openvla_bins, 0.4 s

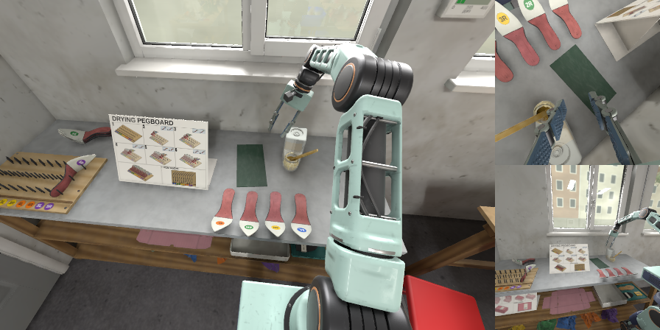R 124 -148 822, -33 64 69, -86 -50 5, 46. Base. Head 6 49. Camera 757, 0 -66 -75

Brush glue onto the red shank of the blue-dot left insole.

169 138 132 103 199 196 85 128 128 128 128 128
